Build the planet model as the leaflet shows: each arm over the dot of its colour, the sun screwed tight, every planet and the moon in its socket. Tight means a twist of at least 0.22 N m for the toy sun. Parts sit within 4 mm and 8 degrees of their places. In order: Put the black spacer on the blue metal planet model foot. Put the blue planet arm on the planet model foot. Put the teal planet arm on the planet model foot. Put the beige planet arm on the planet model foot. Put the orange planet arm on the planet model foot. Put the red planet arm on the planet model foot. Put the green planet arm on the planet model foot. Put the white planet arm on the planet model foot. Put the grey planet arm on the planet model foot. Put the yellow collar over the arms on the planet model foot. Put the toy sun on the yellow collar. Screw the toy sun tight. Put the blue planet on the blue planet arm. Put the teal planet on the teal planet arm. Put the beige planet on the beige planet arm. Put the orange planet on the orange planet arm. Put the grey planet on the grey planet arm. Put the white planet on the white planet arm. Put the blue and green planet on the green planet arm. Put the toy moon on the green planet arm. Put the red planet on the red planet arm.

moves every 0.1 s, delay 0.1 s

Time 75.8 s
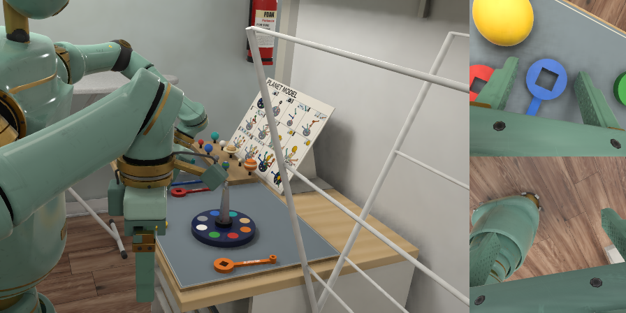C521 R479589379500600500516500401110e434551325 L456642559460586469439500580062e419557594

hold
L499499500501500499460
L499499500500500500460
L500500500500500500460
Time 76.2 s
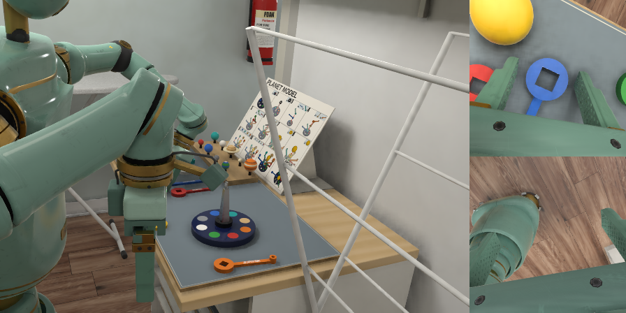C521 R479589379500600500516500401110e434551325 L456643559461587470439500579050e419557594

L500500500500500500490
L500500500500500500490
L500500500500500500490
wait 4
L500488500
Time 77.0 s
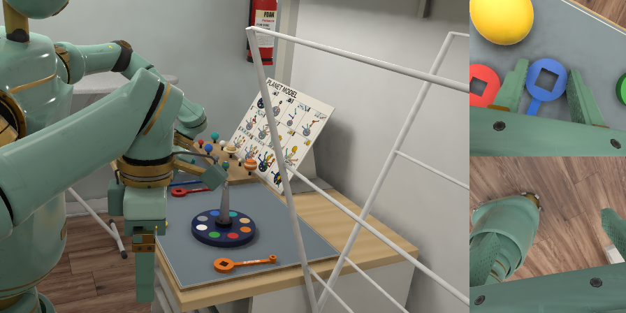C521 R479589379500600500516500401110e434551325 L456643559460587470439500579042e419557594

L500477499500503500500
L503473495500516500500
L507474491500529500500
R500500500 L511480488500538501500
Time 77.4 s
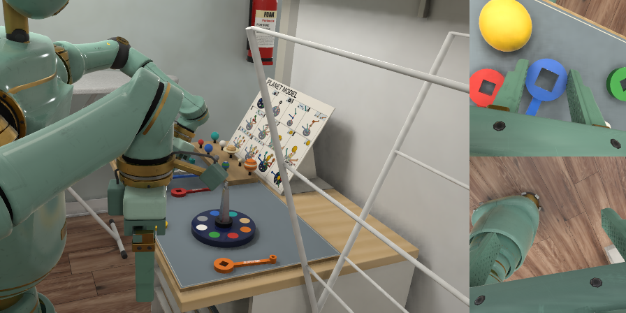C521 R479588379500600500516500401110e434551325 L456635558458587474448500585042e419554594

L512487487500542501500
L513489487500543500500
L514489487499543500500
L516490487499543500500
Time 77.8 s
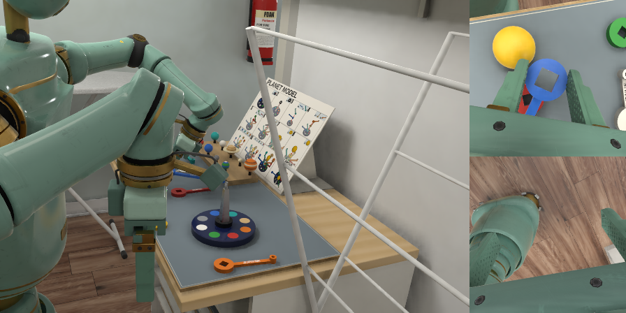C521 R479589379500600500516500401110e434551325 L462628553450587504507500600042e434551588

L517491487500544500500
L517490487500544500500
L517490486500543499500
L518490485500543499500
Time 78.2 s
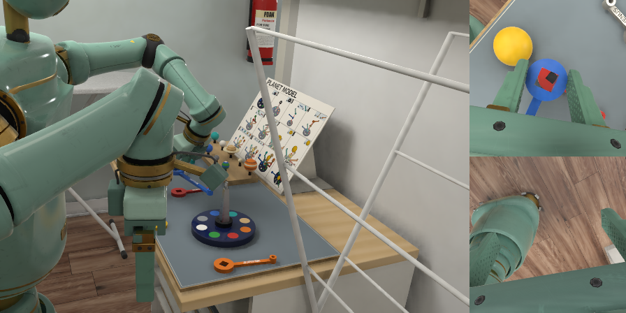C521 R479589379500600500516500401110e434551325 L470624547463587534568501573042e446549579

L519490484500544500500
L519490484500544500500
L519490483499543500500
L519490482499543500500e500515500
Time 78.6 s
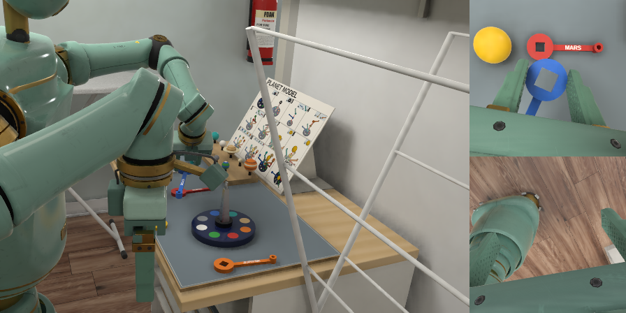C521 R479589379500600500516500401110e434551325 L478619540492587550599500515042e452549574

L520491481499543499500
L519491480499544499500
L519490479499544499500
L518490478499544499500
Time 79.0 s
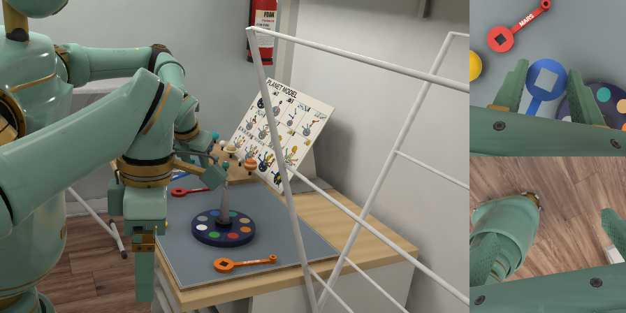C521 R479589379500600500516500401110e434550325 L487615531524587543587501450042e451557575

L518490478499544499500
L517490477499544499500
L516490476499544499500
L515491476499544499500
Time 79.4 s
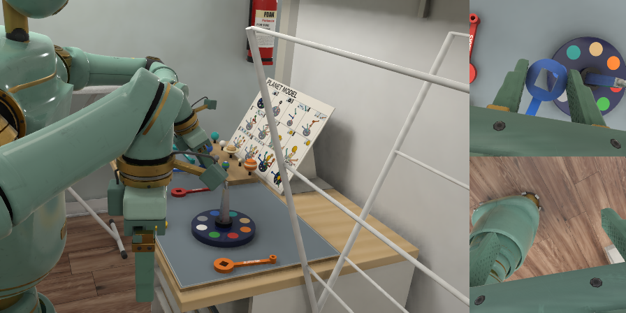C521 R479589379500600500516500401110e434550325 L495610521546587519537501407042e445566579

L515490476499545500500
L514490477498544500500
L513490477498543499500
L511489477498543499500
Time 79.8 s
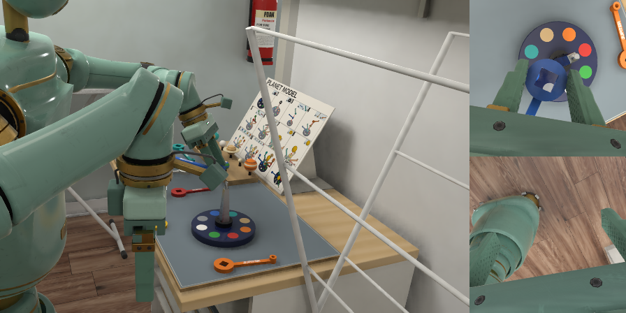C521 R479589379500600500516500401110e434550325 L501606511547587487471501404042e442570581

L509491480498539500500
L507500486499528500500
L504509492499516500500
L501507497499507500500
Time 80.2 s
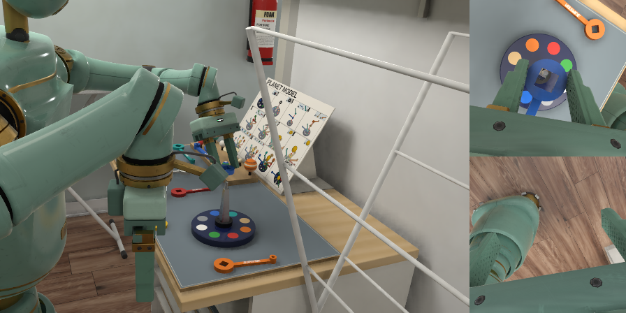C521 R479589379500600500516500401110e434550325 L505604502533587463424500435042e444571579

L500502499
hold
hold
L500506499
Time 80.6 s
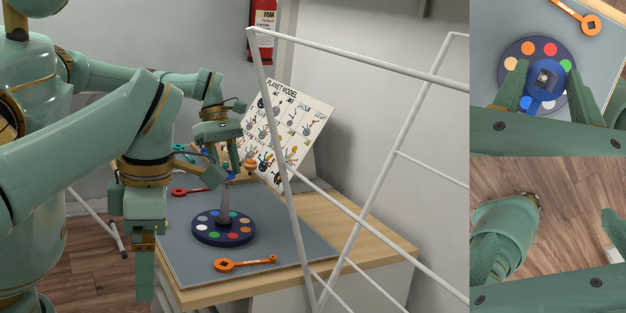C521 R479589379500600500516500401110e434550325 L506606502530587460420500440042e444573578

L500515499
L500525499
L500532500
L499536500
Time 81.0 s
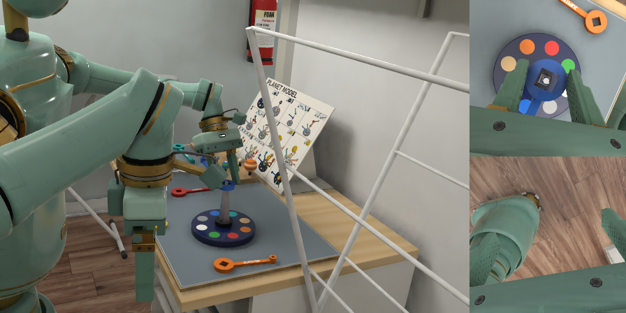C521 R479589379500600500516500401110e434550325 L506614501530587460420500440042e443577577

L499535500
L499532500
L500528500500499499500
L500520500
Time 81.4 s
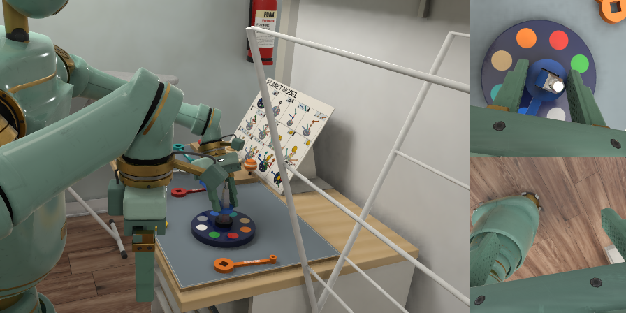C521 R479589379500600500516500401110e434550325 L506629501530587460420500439042e441585576

L499513500
L499507500
hold
hold
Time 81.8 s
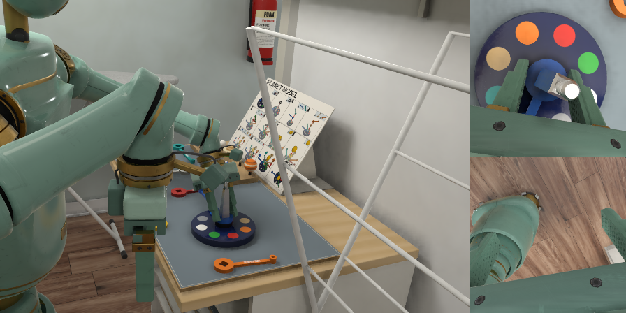C521 R479589379500600500516500401110e434550325 L506635501531586460421501439042e439588575

hold
L499499500500500500514
hold
hold
hold
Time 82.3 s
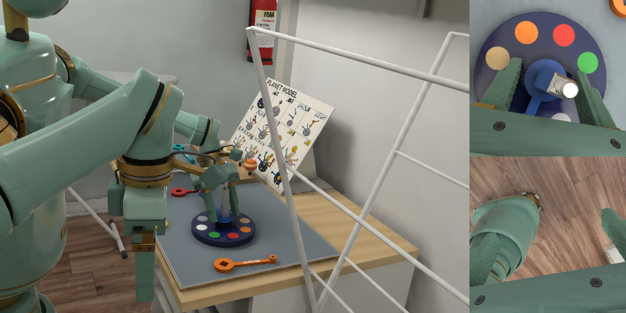C521 R479589379500600500516500401110e434550325 L506635501531586460421501439056e439588575

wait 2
L500489500
L500476500500500501500
L500461500
L499452503500498500500
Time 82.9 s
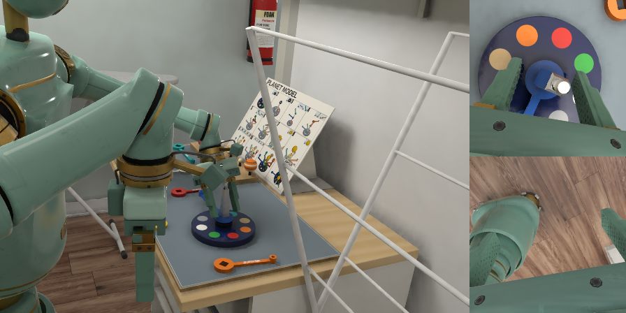C521 R479589379500600500516500401110e434550325 L506630501531587460421500439056e440586576

L495457518500490500500
L490469535500481501500
L487487549500473501500
L485501558500468500500
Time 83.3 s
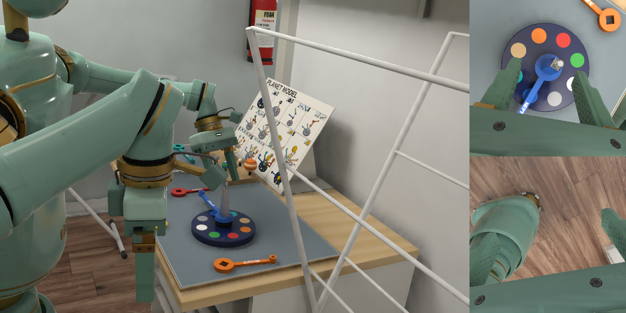C521 R479589379500600500516500401110e434550325 L504612509536587465431500428056e438575582

L483508560500467500500
L482509561500466501503
L482510561501466501500
L482510561501466501500
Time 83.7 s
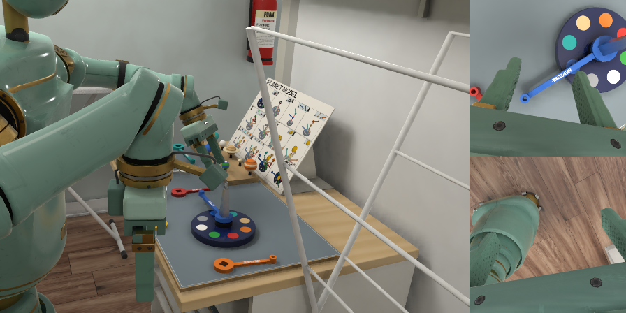C521 R479589379500600500516500401110e434550325 L497614535548586486474499403059e419570593

L481510562501466501500
L480509562501466501500
L480509561501466500500
L480509561501466500500
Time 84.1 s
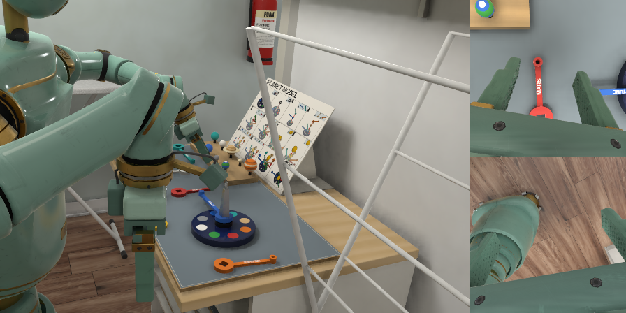C521 R479589379500600500516500401110e434550325 L489618561548587512525499403059e404564597

L479509561500466501500
L478509561500466501500
L478509560501466501500
L477509560501466501500
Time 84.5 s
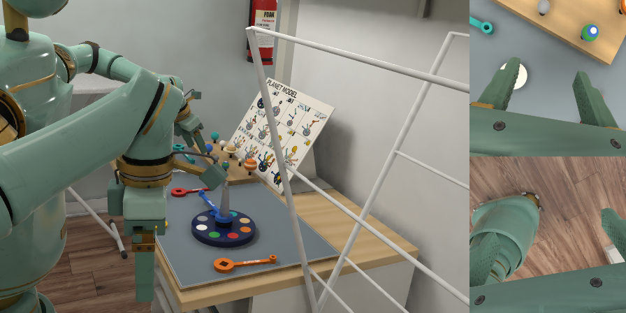C521 R479589379500600500516500401110e434550325 L481622588536587534569499428059e396560598

L477509559501467501500
L477509558501467501503
L477508557501466500500
L478508556501467500500
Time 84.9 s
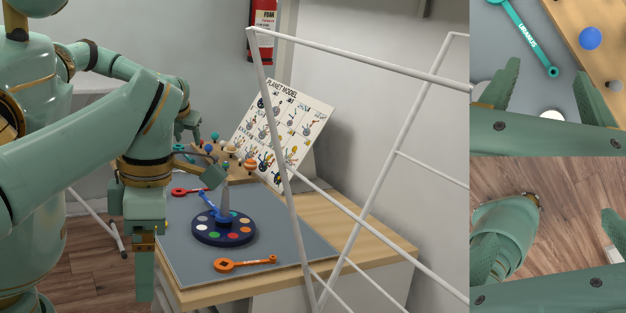C521 R479589379500600500516500401110e434550325 L471626614514587547596500471062e394559598

L478508554500468501500
L480508549500470501500
L485506537501477500500
L490503525501485500500
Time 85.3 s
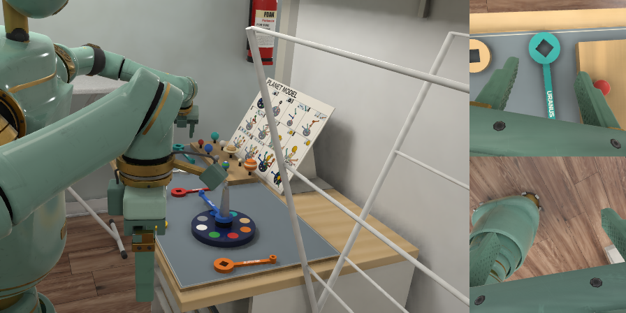C521 R479589379500600500516500401110e434550325 L461629638490587548598500520062e398563597

L495501512501493500500
hold
L500500500500500500500
hold
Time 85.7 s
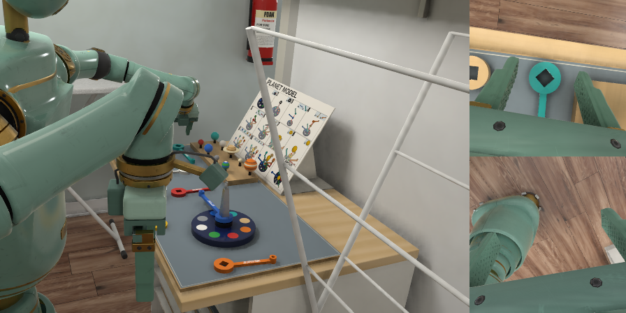C521 R479589379500600500516500401110e434550325 L458630645483587547594500534062e401565597

hold
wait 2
L501512500
L501524501e507506498
L501527501
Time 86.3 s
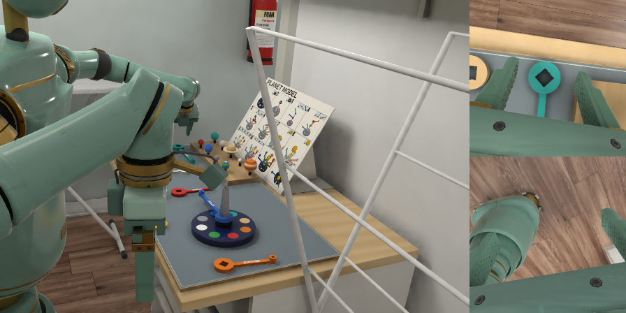C521 R479589379500600500516500401110e434550325 L459632645483587547594500533062e402565597

L500523501
L499514500
hold
L500500499
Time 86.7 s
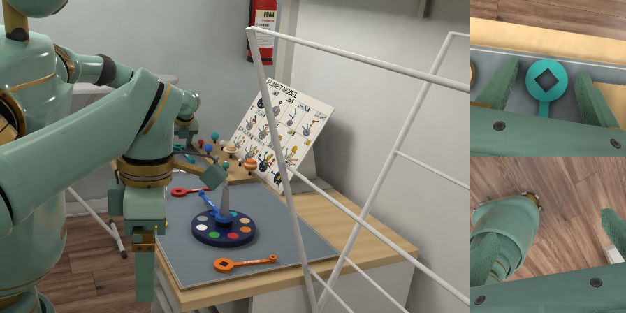C521 R479589379500600500516500401110e434550325 L459642645483587547594500534062e405569596

hold
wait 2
L500499500501500500460
L500499500501500500460
L499500500500500500460
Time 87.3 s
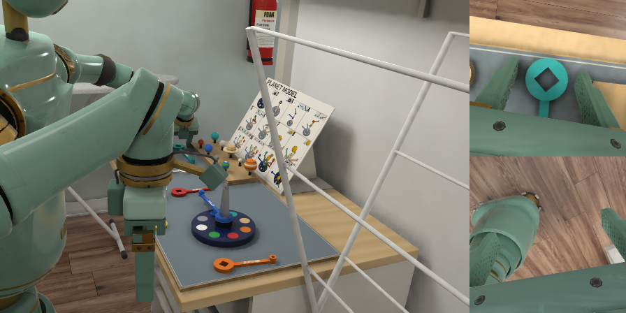C521 R479589379500600500516500401110e434550325 L459642645483586547594500534050e405569596

L499500500499500500490
L500499500500500500490
L500500500500500500490
hold
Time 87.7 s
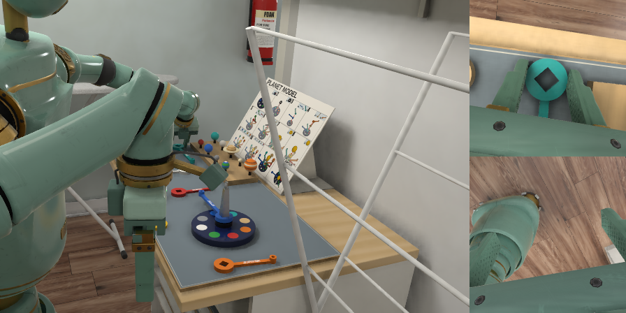C521 R479589379500600500516500401110e434550325 L459642645483587547594500534042e405569596

hold
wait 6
L500491497500499500500
L502482492499496500500
L507480475497488499500
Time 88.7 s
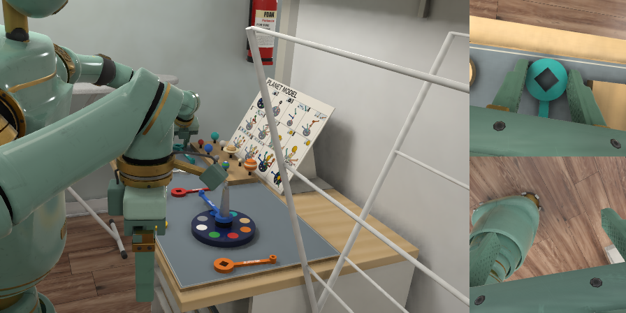C521 R479589379500600500516500401110e434550325 L459641644483587547594500534042e405568596

L512484457494480498500
L516486446493475497500
L517487442493473496500
L517487441494472496500
